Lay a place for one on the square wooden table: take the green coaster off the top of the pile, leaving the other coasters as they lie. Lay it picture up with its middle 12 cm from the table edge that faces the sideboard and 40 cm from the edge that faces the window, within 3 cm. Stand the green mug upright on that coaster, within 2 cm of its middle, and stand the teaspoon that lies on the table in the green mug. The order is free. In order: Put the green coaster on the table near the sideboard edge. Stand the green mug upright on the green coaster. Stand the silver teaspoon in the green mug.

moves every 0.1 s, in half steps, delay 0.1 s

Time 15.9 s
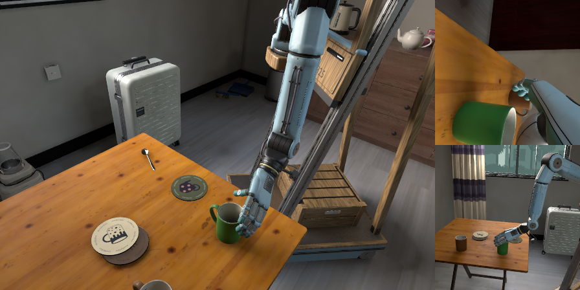C535 R521657385431572493510500400096t515476616i521619616m504618618r487617615l472614595e557525437

R484526500t500503502i500495503m500496502r500497502l500497502
Rt500502501i500500501
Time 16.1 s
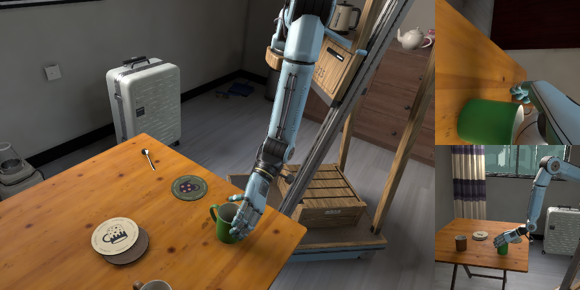C535 R519661385431572493510500400096t515481619i521612620m504612622r488612619l472609599e555529436

Rt500501499i500495502m500496502
Rt500497499i500498501m500499501
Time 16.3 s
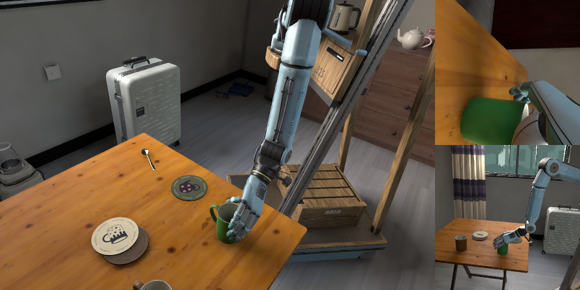C535 R518663385431572493510500400096t515482620i521612621m504611623r488612619l472608599e554531436

Rt500501500
Rt500501501
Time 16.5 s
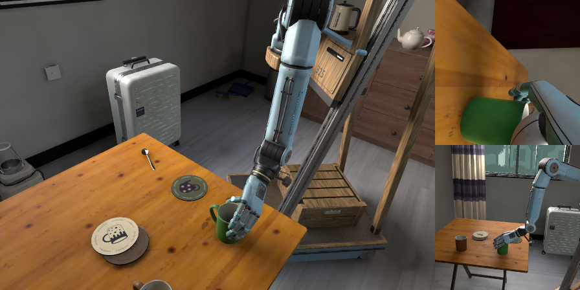C535 R518663385431572493510500401096t515481620i521609622m504610624r488611619l472608599e554531436

hold
hold
R502498500
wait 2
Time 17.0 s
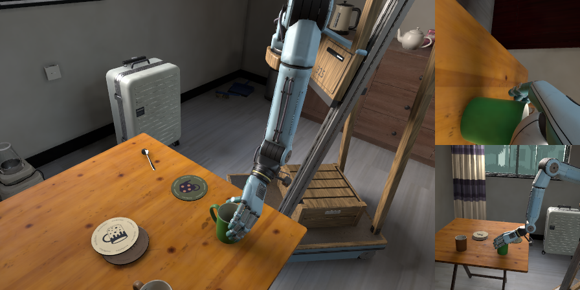C535 R518663385431572493510500401096t515483621i521610622m504610624r488611619l472608599e554531436

hold
Rt500501501i500497501m500498501r500498501l500498502
Rt500505503i500494503m500494502r500495502l500495503
Rt500508503i500491503m500491501r500491502l500493504
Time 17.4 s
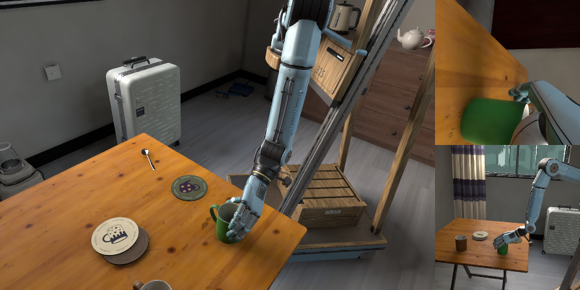C535 R518663385431572493510500401096t515483621i521609622m504610624r488611619l472608600e554531436

Rt500511503i500490502m500489501r500489501l500492505
Rt500512502i500491501m500489500r500490501
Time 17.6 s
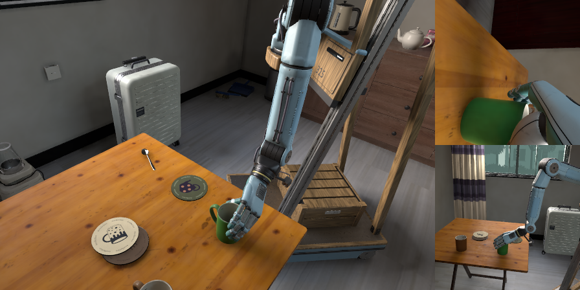C535 R518663385431572493510500401096t515487623i521604625m504605625r488606621l472603602e554531436

Rt500512501i500492500m500489500r500490500
Rt500502500i500491500m500489500r500490500l501497502
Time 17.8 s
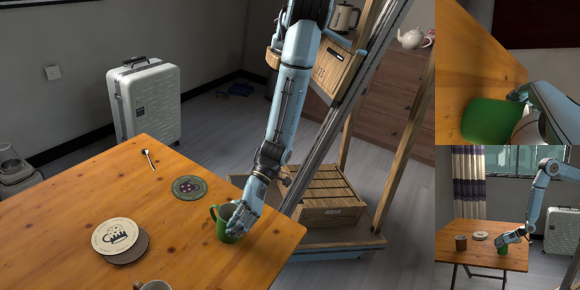C535 R518663385431572493510500401088t515495625i521597625m504598625r488599621l472599605e554531436

Ri500490500m500495500r500489500l501495502
Rt500499500i500495500m500501500r500495500l501492503
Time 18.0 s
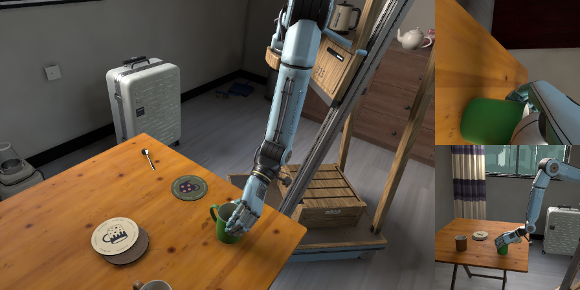C535 R518663385431572493510500401077t515500625i521592625m504592625r488593621l472598606e554531436

Rt500505500i500501500m500502500r500496500l500496502
Rt500509500i500502500l499496501
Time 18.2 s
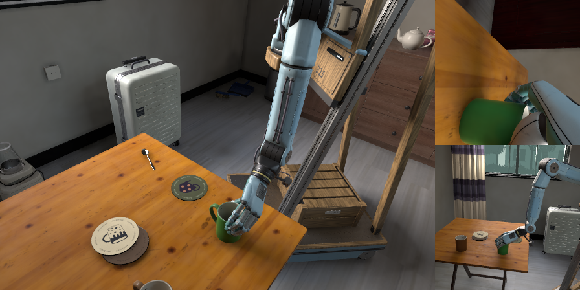C535 R518663384431572493510500401076t515497625i521588625m504590625r488587622l473591608e554531436

Rt500503501i500496500m500497500r500497500l499497500
Rt501515501i500489500m500494500
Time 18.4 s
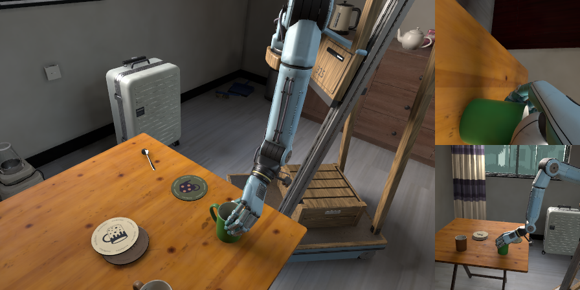C535 R518663385431572493510500401075t515500625i521590625m504592625r488587621l473589609e554531436

Rt501527500i499483499m500491499r500496500
R502496502t502532498i499483499m500492499r500496500
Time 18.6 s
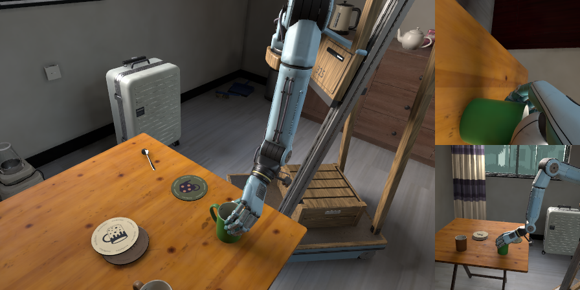C535 R518663385431572493510500401074t515500625i521588625m504590625r488587621l472586609e554531436

R502486502t501532498i499482499m500491499r500495500
R502474502l500499500
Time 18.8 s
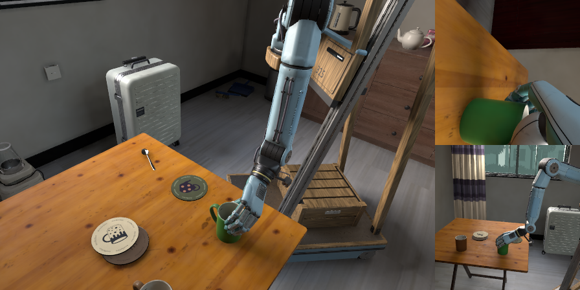C535 R518663385431572493510500401071t515502625i521588625m504589625r487586621l472586609e554531436

R500454500
R500440500
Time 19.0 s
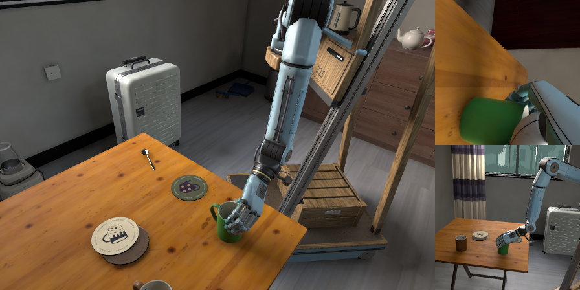C535 R518662385431572493510500401071t516502625i521588625m504589625r487586622l472586609e555530436

R502438502e498446520
R502444502e496450521
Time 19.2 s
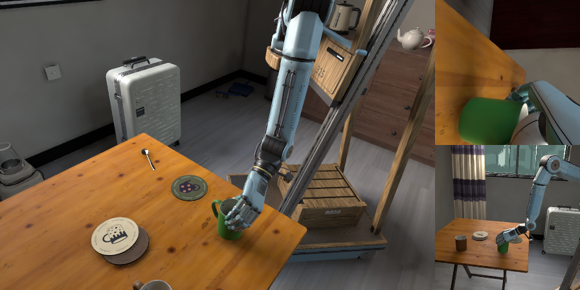C535 R518658385431572493510500401071t516503625i521588625m504588625r487585622l472585609e555526438

R500462502e497468514
Rt499530497i499480498r500496500e501484506
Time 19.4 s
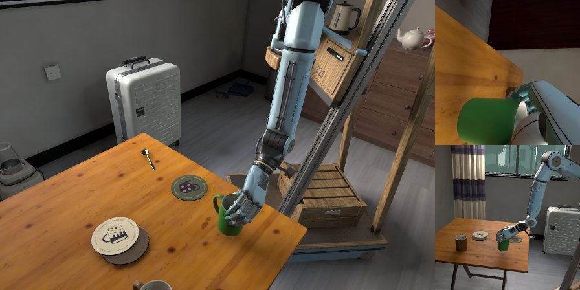C535 R518653385431572493510500401070t516503625i521589625m504588625r487584622l472585609e554521439

hold
hold
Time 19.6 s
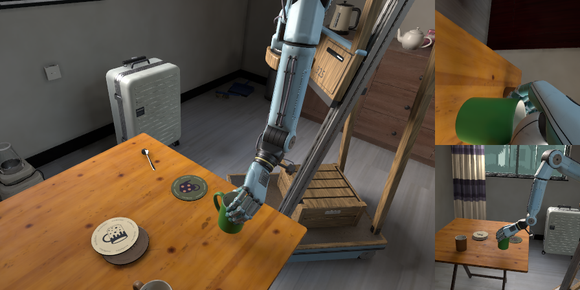C535 R518651385431572493510500401070t516503625i521589625m504588625r487584622l472585609e554519440

hold
hold
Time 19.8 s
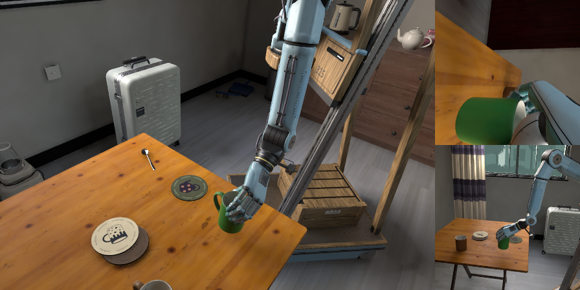C535 R518651385431572493510500401070t516503625i521589625m504588625r487584622l472585609e554519440

R485492526500484500500
R467486552502468498500
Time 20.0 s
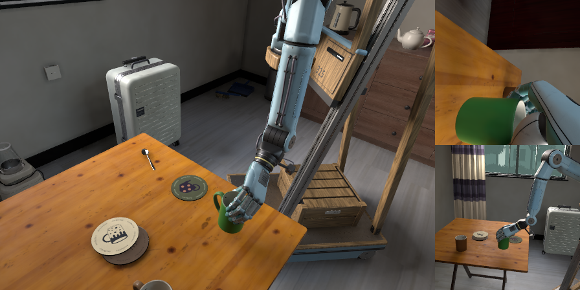C535 R518651385431572493510500401070t516503625i521589625m504588625r487584622l472585609e554519440

R442482584504450496500
R430482606504436496500
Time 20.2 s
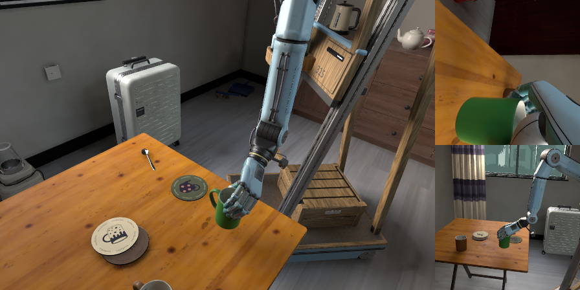C535 R514650389432572486521501402070t516503625i521589625m504588625r487584622l472585609e550518442

R422486621503428494500t498530498i499480499r501496499
R418490625503426494500
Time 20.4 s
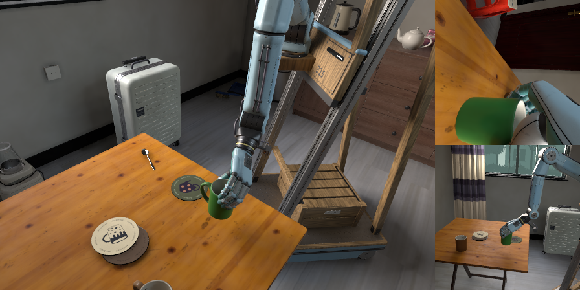C535 R508649397437573475539501408070t516503625i521589625m504588625r487584622l472585609e538515447

R418496625503426494500
R416502625503426494500e364504608
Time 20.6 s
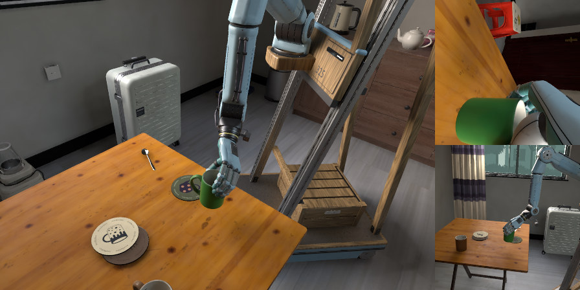C535 R502648407445574462557501418070t515503625i521589625m504588625r488584621l472585609e524513456

R418510623505428493500e394522585
R420522619505430493500e414536565
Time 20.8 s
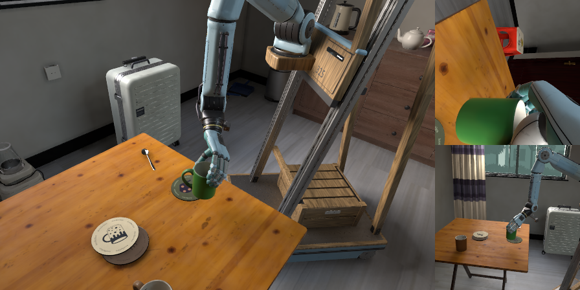C535 R495648416455575452574501432070t514503625i521589625m504588625r488584621l472585609e512513465

R436538599506442495500
R457554567504462496500
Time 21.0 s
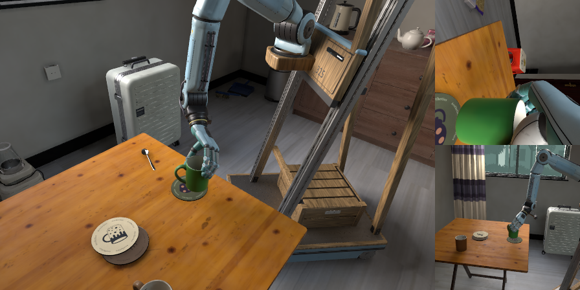C535 R489650425466577445586500448070t514503625i521589625m504588625r488584621l472585609e504515471

R481556534504480498500
R493548515
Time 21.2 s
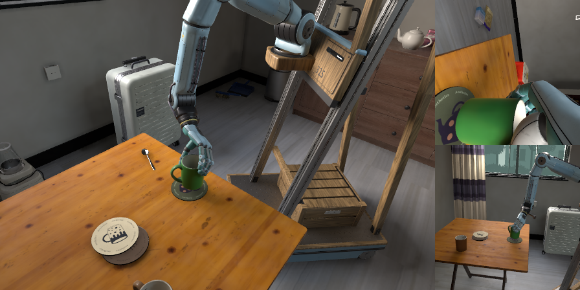C535 R486656430473578443591500458070t514503625i521589625m504588625r488584621l472585609e499520473

R500530504
R500514502
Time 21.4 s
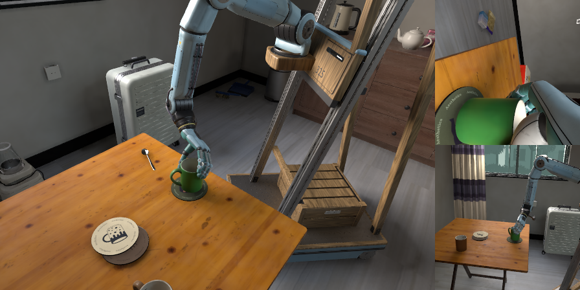C535 R485660431475578443591500459070t514503625i521589625m504588625r488584621l472585609e497525473

hold
hold
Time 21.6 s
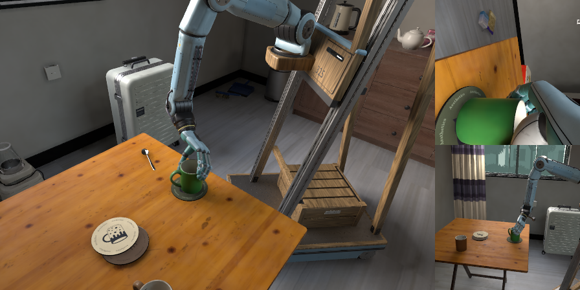C535 R485661431475578443591500459070t514503625i521589625m504588625r487584621l472585609e496527473

hold
R502502502t500515500i500490500m501496500r500498500
Rt501500500i500500501m500499500r500500501
Rt500499500i500501500m500501500r500501500l500501500
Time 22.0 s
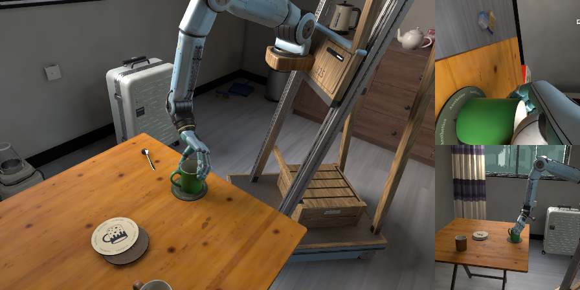C535 R485661431475578443591500459071t514503625i521589625m504588625r487584621l472585609e496527473

hold
Rt500501501i500501500m500502500r500502499l500502500
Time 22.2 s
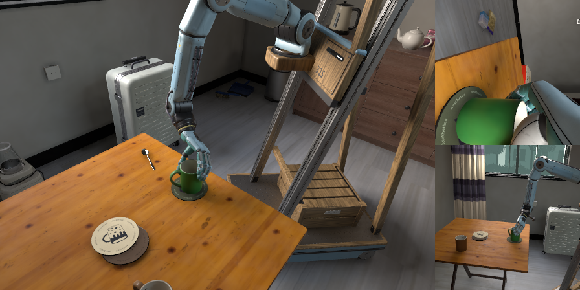C535 R485661432475578443591500459074t514500625i521590625m503588625r487585622l472586609e496527473

R502498500t500501501i500501500m500502500r500502500l500502500
Rt500497500i500505500m500505500r500506500l500504499
Rt501492499i500510500m500511500r500511500l500509497
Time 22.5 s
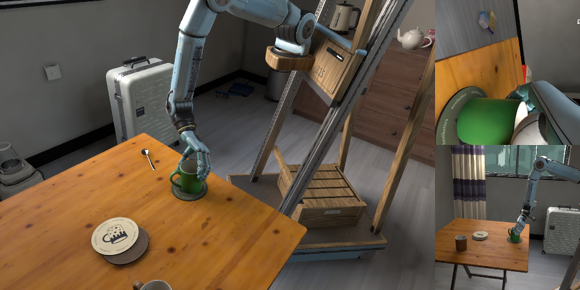C535 R485661432475578443591500459076t514499625i521591625m503590625r487587621l472588609e496527473

Rt501487497m500513500r500516500l500514495
R502498500t501487496m501510500r500511500l500512495
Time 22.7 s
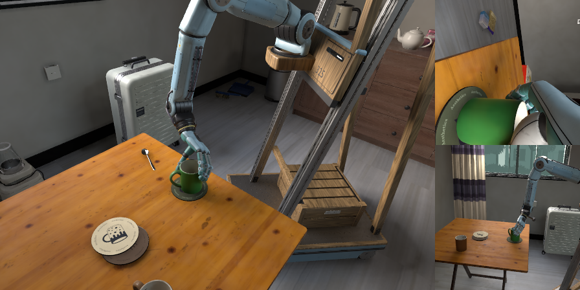C535 R485661431475578443591500459088t514494624i521598625m503597625r487594621l472593607e496527473

Rt501495499i500504500r500507500
Rt500501500r500504500
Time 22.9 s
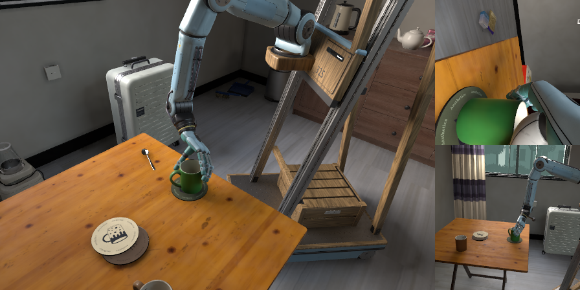C535 R485661431475578443591500459096t515486622i521601625m504603625r487602621l472601604e496527473

R502488504t500504502m500501500l500501499
R503468506i500501500
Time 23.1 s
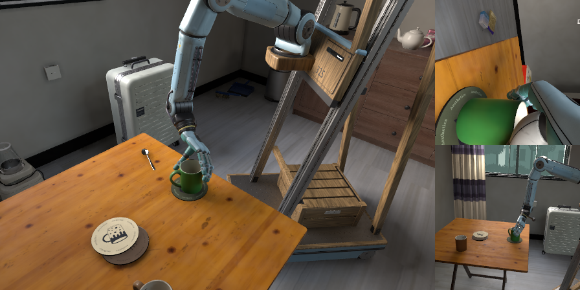C535 R485661431475578443591500459096t515486622i521603625m504604625r487604622l472602603e496527473

R505448510t500503501
R505432512
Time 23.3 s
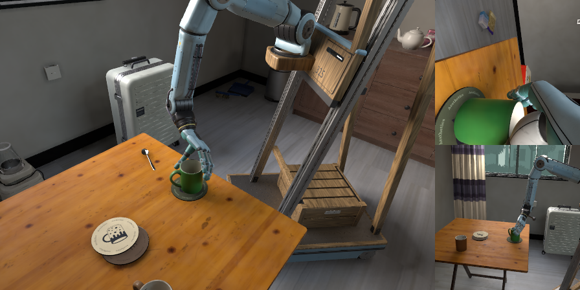C535 R486659432475578443591500459096t515489623i521604625m504604625r487605622l472603603e497526473

R507420513
R507410513
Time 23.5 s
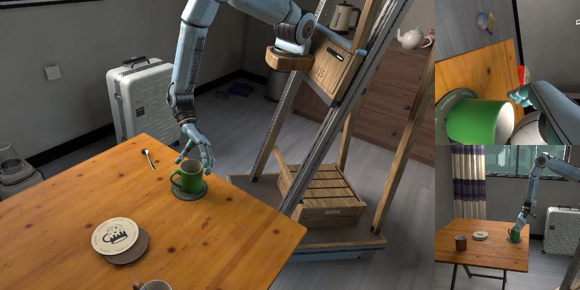C535 R486653433475578443591500459096t515490623i521604625m504604625r487605621l472603603e498521474

R507410511
R505420510
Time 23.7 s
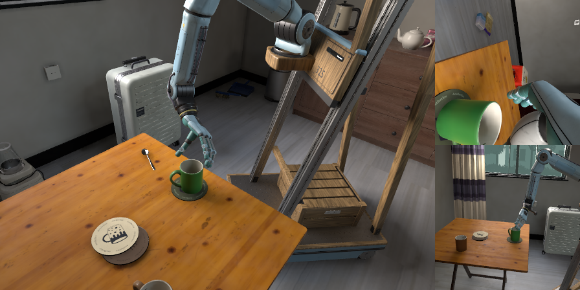C535 R487645434474578443591500459096t515490623i521604625m504604625r487605621l472603603e500514476

R505442508
hold
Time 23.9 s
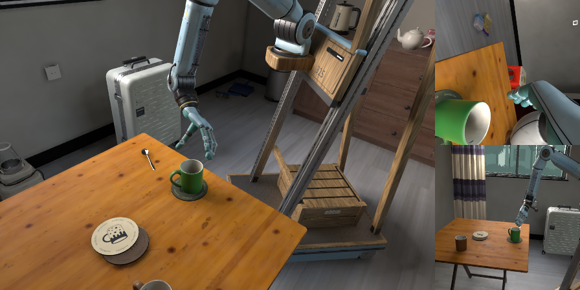C535 R487639435474578443591500459096t515490623i521604625m504604625r487605621l472603603e503508478

R502486502
hold
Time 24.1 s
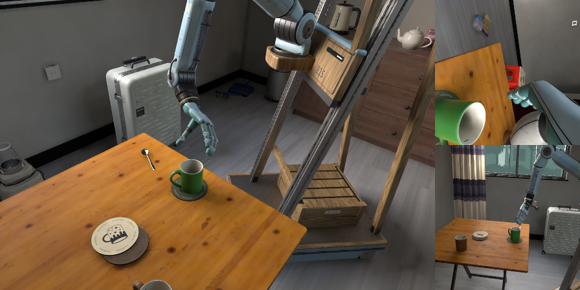C535 R487636435474578443591500459096t515490623i521604625m504604625r487605621l472603603e505505479

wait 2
Ri499500500m500499500
Rt500499500i498500500m500485499r500492501l500499501
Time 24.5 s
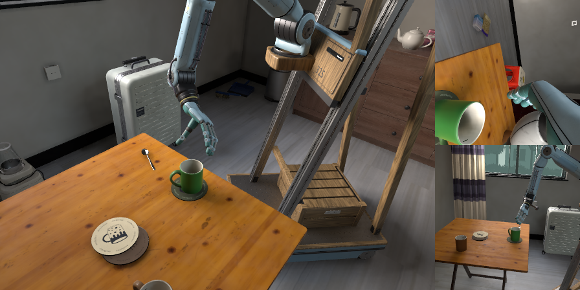C535 R487636435475578443591500459096t515490623i521604625m504604625r487605621l472603603e505504480

Ri496501500m500460487r501463496l501485506
Rt500498499i495501499m501446464r502438469l505450499
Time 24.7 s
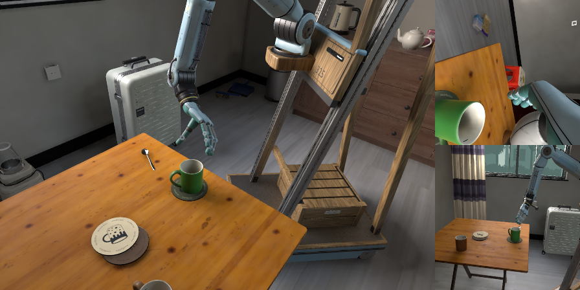C535 R487636435475578443591500459095t515490624i520604625m504595625r487601622l472603603e505504480

Rm502457453r502447450l507437472
Rm502479463r502473454l505455454
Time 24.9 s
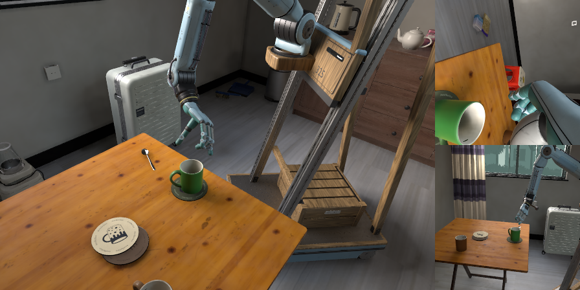C535 R487636435475578443591500459075t515489623i517603625m505555602r488553606l475569608e505504480

Rt500499500i499503499r501495473l502484462
Rm500499494l500500482
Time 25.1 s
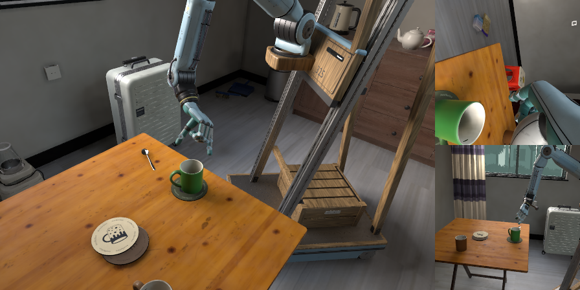C535 R487636435475578443591500459070t515488623i516602625m506544577r490540573l478538572e505504480

Rr500500495l500501493
R498498502t500507502i500498501m500500499
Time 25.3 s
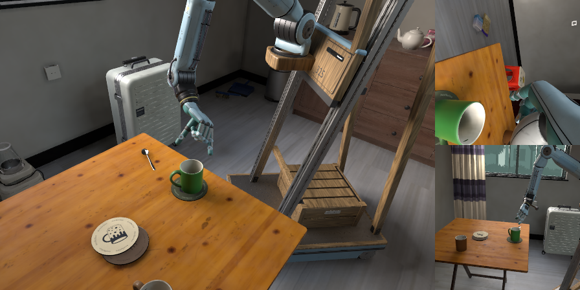C535 R487636435475578443591500459072t515487623i515605624m506544575r490540568l478539563e505504480

R481504508506490499500t500510502i500494502l501500497
R457510516512480501500t500511501i500491501
